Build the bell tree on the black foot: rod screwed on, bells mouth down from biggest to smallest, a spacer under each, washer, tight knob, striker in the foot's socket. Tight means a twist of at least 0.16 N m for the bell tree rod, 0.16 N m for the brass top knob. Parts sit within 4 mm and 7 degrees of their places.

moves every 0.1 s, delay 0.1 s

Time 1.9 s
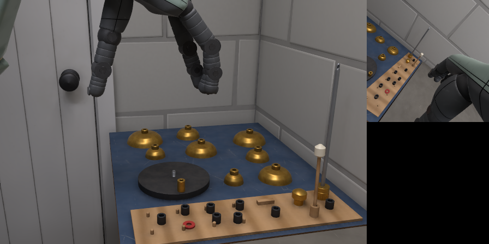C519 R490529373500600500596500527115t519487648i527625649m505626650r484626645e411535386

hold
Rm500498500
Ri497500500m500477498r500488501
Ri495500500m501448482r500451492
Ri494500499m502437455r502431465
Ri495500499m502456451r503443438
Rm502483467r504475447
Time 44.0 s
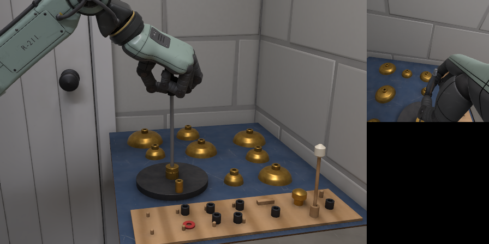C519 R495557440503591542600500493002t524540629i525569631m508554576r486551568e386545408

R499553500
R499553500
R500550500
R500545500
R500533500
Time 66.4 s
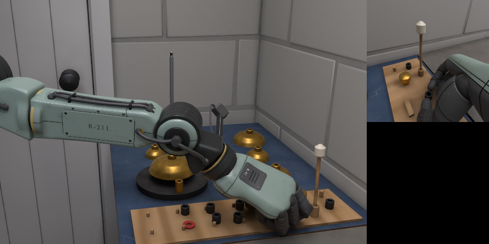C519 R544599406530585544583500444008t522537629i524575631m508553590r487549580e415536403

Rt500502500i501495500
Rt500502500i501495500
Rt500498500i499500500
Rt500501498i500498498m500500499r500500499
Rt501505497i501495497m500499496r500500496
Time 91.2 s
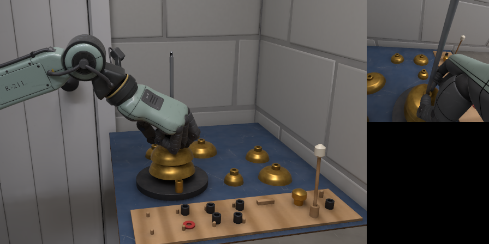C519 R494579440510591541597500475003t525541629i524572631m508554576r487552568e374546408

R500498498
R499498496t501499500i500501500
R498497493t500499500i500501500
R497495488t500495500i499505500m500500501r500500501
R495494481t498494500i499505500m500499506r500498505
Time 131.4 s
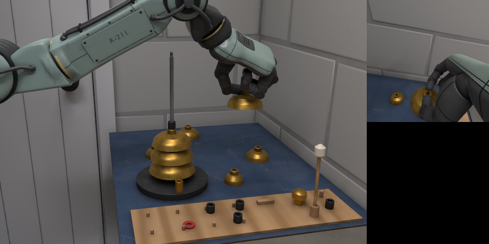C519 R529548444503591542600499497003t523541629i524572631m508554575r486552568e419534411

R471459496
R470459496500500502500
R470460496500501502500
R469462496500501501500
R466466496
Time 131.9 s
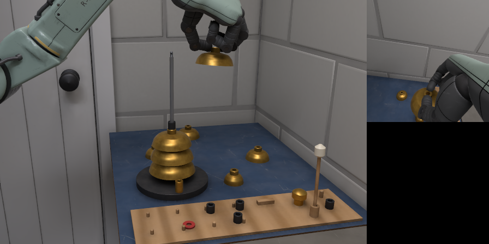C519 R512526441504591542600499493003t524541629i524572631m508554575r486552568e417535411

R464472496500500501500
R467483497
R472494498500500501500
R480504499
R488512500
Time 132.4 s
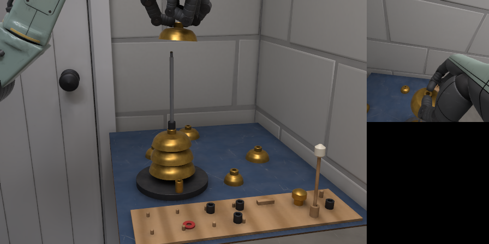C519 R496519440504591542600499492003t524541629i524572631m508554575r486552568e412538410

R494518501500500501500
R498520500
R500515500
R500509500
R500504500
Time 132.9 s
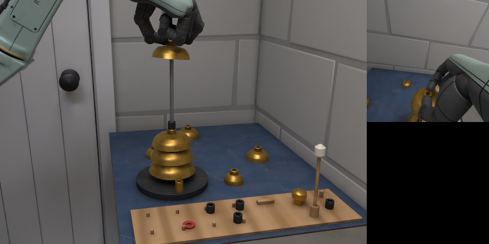C519 R494527440504591542600500492003t524541629i524572631m508554575r486552568e404541410

hold
hold
R499501500506500496500
R499502499511500493500
R498504498508500495500
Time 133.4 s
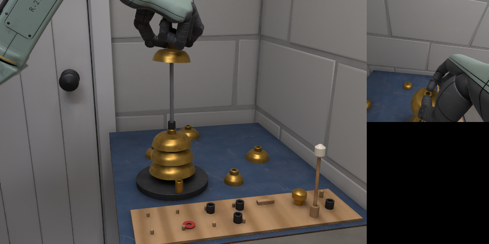C519 R495528440508587549600495492003t524541629i524572631m508554575r486552568e398542408

R499506499503500498500
R501508501
R501509501
R500505501
R498501501
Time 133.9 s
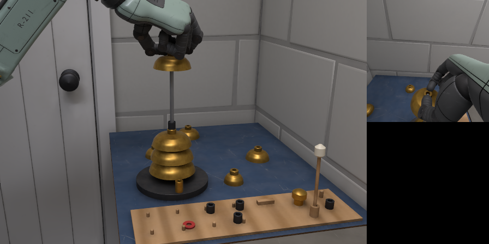C519 R495531440510585551599494492003t524541629i524572631m508554575r486552568e394544408

R498501500
R498501498
R500500498
R501500498
R502499499
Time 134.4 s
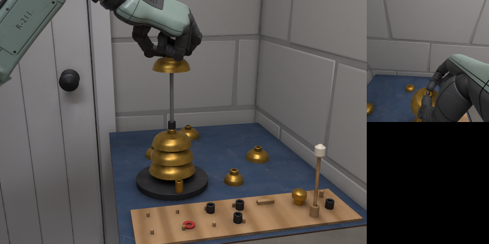C519 R494532440509585551599494492003t524541629i524572631m508554575r486552568e394544408

R502500501
R501501501
R499502500
R499502500
hold
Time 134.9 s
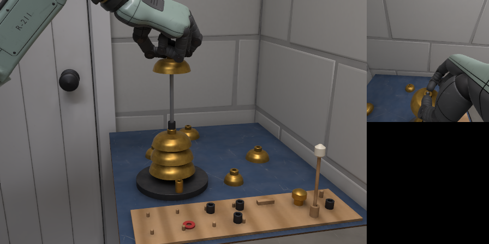C519 R494533440510585551599494492003t524541629i524572631m508554575r486552568e393544408

hold
hold
R500513499
R500529499
R499541500
R499546500
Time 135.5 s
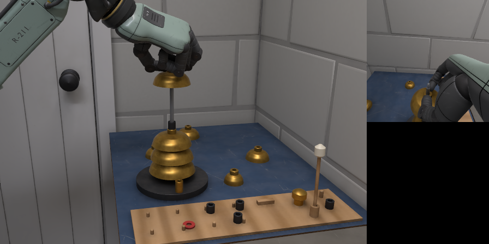C519 R494544440509585551600494492003t524541629i524572631m508554575r486552568e386545408

R500546500
R500542500
R499531500
R499519500
R500508500
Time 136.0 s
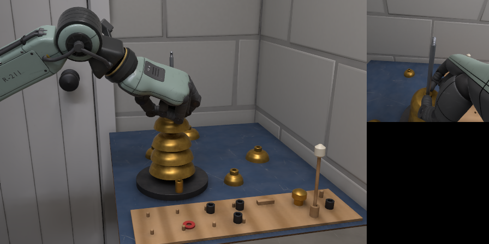C519 R494564440509585551599494492003t524541629i524572631m508554575r486552568e377546407

hold
hold
hold
Rt501510495i502490495
Rt501500500i500499500
R500498499t500499500i500501500
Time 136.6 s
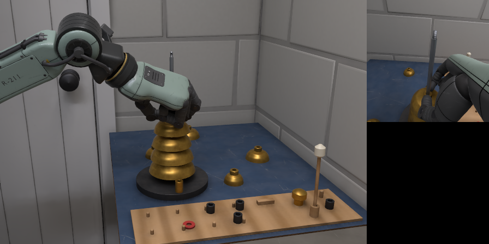C519 R494565440510585551599494492003t524541629i525572631m508554575r486552568e377546407

R500498498
R499498496t500499500i500501500
R499497493500500502500t500498500i500502500
R499496487501500504500t499495500i499505500m500499504r500498503
R499494481501500505500t499494500i499505500m500498508r501497507
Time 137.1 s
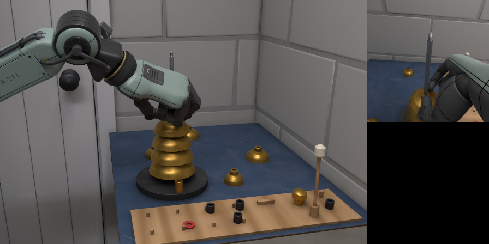C519 R494563438508585552600496492006t524539629i524575631m508554575r486552568e378546407

R501495474500503504500t499496500m500499510r501497508
R504499470499507502500t499498500m500500507r500499507
R508505470498512501500i500501499m500500506r500500505
R511510472498515500500r500500503
R512514476497517500500
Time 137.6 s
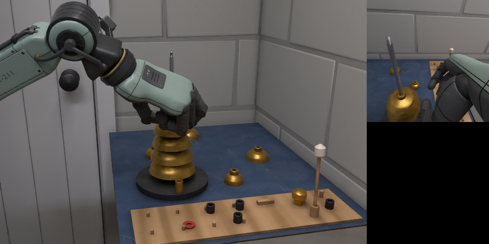C519 R496563422511586550598501478013t523534629i523579630m508552588r487549578e380546406

R513516479497518501500r500500501
R513516481498518501500
R513515482498517500500
R514516482497517500500
R514517483497518501500
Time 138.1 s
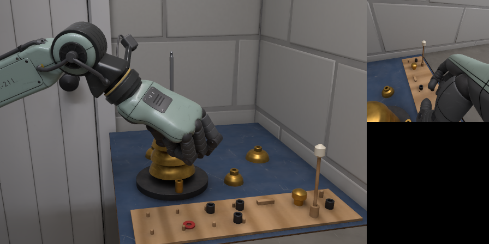C519 R504572410524588541585501448013t523533629i523580630m508552589r487549580e380546406

R514517484498518501500
R515517484498518501500
R517518485497517501500
R518520486498516501500
R518520490498514501500
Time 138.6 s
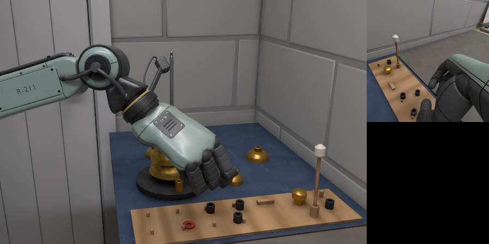C519 R513582400534590528563501423013t523533629i523580630m508552589r487549580e388545407

R517518496498511501500
R515515500499507501500
R512512502500504500500
R506507502
hold
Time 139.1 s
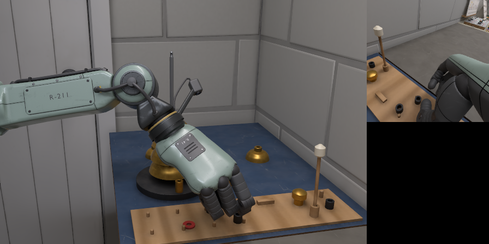C519 R522591399536590522551501414013t523533629i523580630m508552589r487549580e396543408

R500499500499500500500
hold
R500500500
R501502501t500501500i500499500
R506506503t500502499
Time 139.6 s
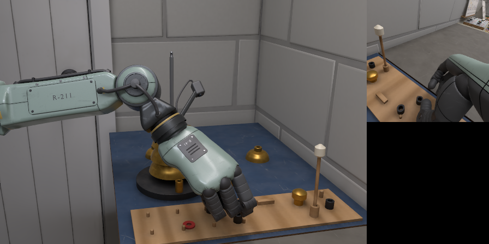C519 R522591399536591521551500414013t523534629i523580630m508552589r487549580e396543408

R510511506t500501500
R509514505t500502500i500498500
R505515503t500504499i500496499m500500497r500500497
R501512501t500499500i500500501m500501501r500499500
R500508500r500500501
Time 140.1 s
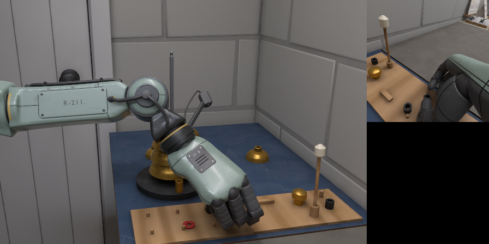C519 R525598401536591521551500414008t523537628i524576630m508552588r487549578e400542409

R500504500i500502501
hold
hold
Rt500501500i500498499
Rt500505500i501494499
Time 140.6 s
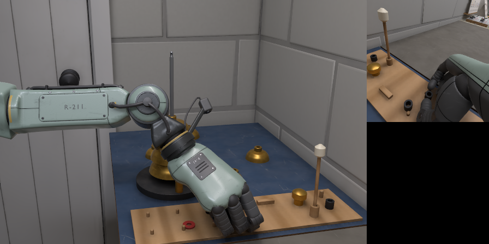C519 R525599401536591521551500414012t523534628i524578631m508553590r487549580e400542409

hold
Ri500495500
Ri500496500
Ri500496500
Rt500498500i500499500
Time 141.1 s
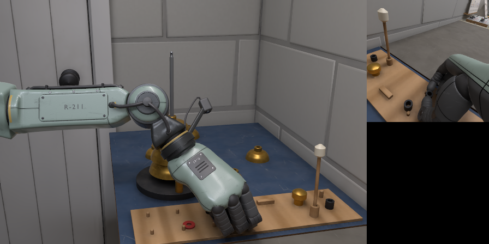C519 R525599401536591521551500414004t523539629i524571631m508553590r487549580e400542409

Rt500502498i501496498m500500497r500500498
Rt500505497i501493496m500499496r500500496
Rt501507497i502492496
Rt501507498i502490496m500500496r500500496
R499496501m500500496r500500497
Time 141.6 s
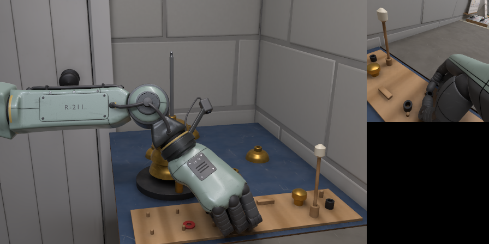C519 R525599400536591521551500414001t523541627i525570631m508552585r487549575e400542409

R499491502m500500496r500500497
R500485502m500500496r500501497
R499479501m500500496r500501497
R497470502500498500500m500500496r500501497
R493462506500496500500
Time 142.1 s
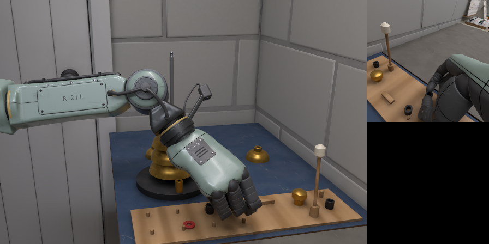C519 R525589401536591522552500414002t523540628i525569631m508552578r487550570e399542409

R488457511500494500500m500501498r500501497
R484455515500491501500
R482454517500490501500
R480455518501489500500
R480456519501488500500
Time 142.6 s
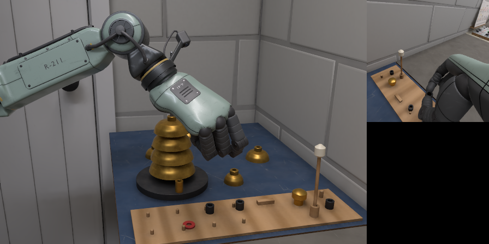C519 R515564410533590527565500424002t523540628i525569631m508553577r487551567e393544409

R480456520500488501500
R480456521500488501500
R480456522501488501500
R480457522501488501500
R481458524500488501500
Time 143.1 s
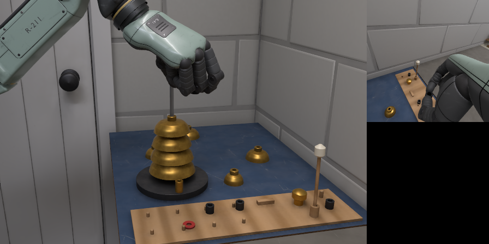C519 R504539422526590534580500440002t523540628i525569631m508553577r487551567e395543410

R483461527500488501500
R486466529501489501500
R489476528501491501500
R492486525500492501500
R495497519500494500500
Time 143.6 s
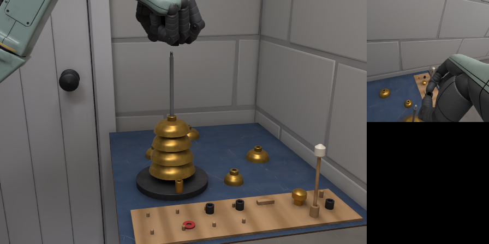C519 R496524437519591537589500455002t523540628i525569631m508553577r487551567e403541414

R498506512501496500500
R499510505
R499508501
R500505500
R500502500
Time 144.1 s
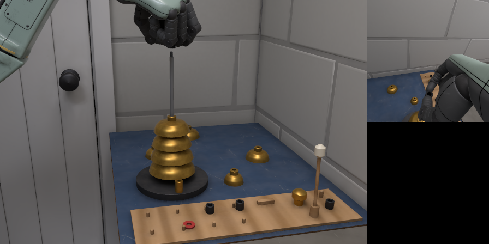C519 R495527440517591539591500459002t523540628i525569631m508553577r487551567e400542414

hold
hold
R500504501
R500508501
R500509501
R501509501
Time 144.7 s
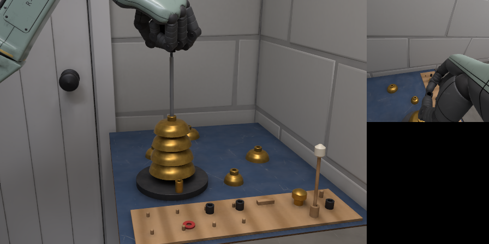C519 R495530440517591539591500458002t523540628i525569631m508553577r487551567e398542414

R500506501
R498502501
R497501500
R498500498
R500500498
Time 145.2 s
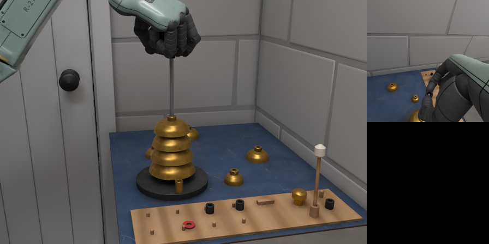C519 R495532440518590539591500458002t523540628i525569631m508553577r487551567e396543413

R501500498
R502500500
R502500502
R501501501
R499503500
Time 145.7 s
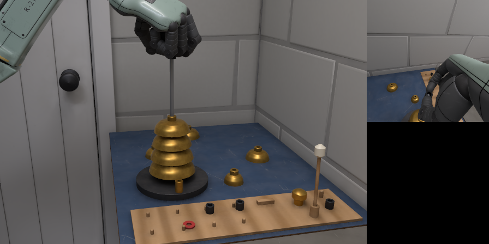C519 R495532440517591539591500458002t523540628i525569631m508553577r487551567e397543413

hold
hold
hold
R500513500
R500527500
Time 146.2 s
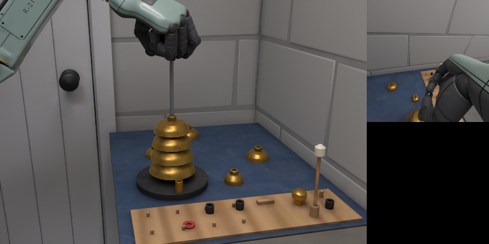C519 R495533440518590539591500458002t523540628i525569631m508553577r487551567e394543413

R499538500
R499543500
R499542500
R500538500
R500528500
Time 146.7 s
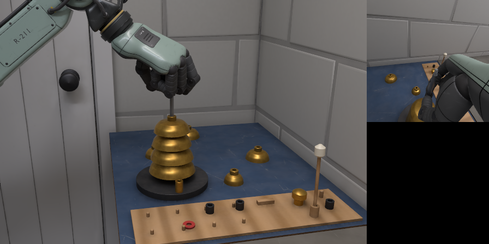C519 R495555440517591539591501459002t523540628i525569631m508553577r487551567e381546410

R499517500
R499508500
hold
hold
Rt501506498i501494497r500501500
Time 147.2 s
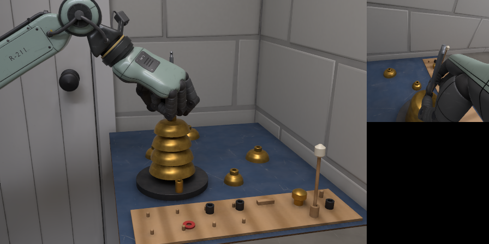C519 R495562440518590539591500458002t523540628i525569631m508553577r487551567e379546409

R500499500t500502499i500498499
R500498499t500499500i500501500r500499500
Rr500499500
R498498497t500499500i500501500
R497497493t500499500
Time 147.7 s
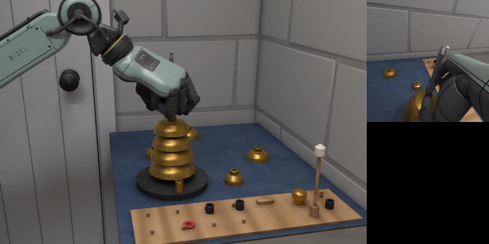C519 R495561440517591539591500458005t523538628i525571631m508553577r487550567e379546409

R495495488t500497500i500503500
R491493484t500493501i499508499m500499504r500499503
R485493487499500500500i499508500m500500507r500499506
R478495494499501501500t500497500i499505500m500499509r500499506
R471497505498501501500t499501500m499500507r500499507
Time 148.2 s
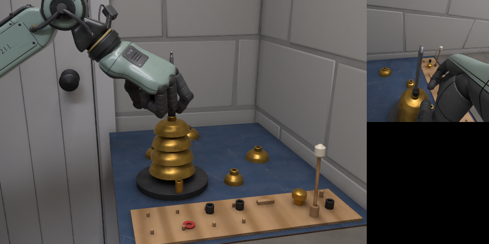C519 R488558434518591538591500458015t523532629i524579631m508553584r487549573e373546408

R467500516498501501500m499500505r500499506
R468503526498501501500m500500503
R473506533498501501500r500500502
R486510537499500501500m500500501r500500501
R498513540
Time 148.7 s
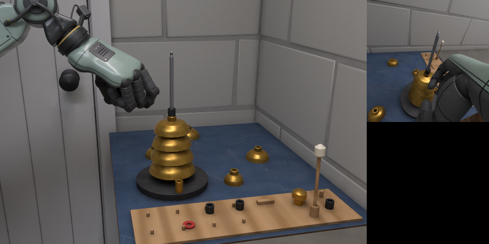C519 R473560448518592534590499456014t522533629i523579631m508552589r487548579e364546404

R508515542501498501500
R515516542501497501500
R519516542501497500500
R522516541501497499500
R523517540502497500500
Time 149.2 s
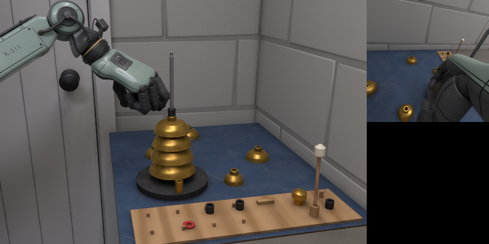C519 R481569472516592535592500460014t522533629i523579631m508552589r487548579e377546412

R524517539502497500500
R524517539502497499500
R524517539502498499500
R524517538502498499500
R524518537501498499500
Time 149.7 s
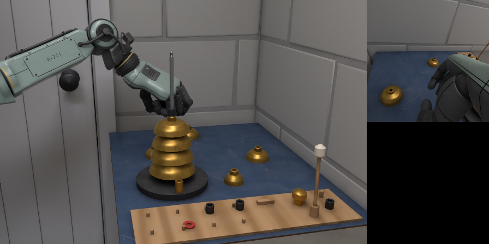C519 R494579494514591538593501464014t522533629i523579631m508552589r487548579e391543425

R521518534501498499500
R517517530
R513513522501499499500
R508509514
R504505506
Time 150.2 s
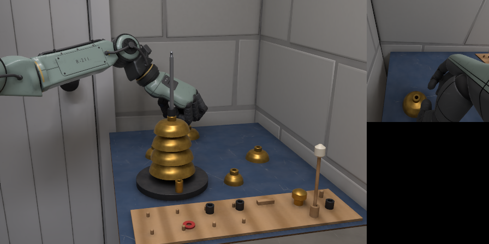C519 R502588509514591539594500467014t522533629i523579631m508552589r487548579e400538435

hold
hold
hold
R502506506
R504512512
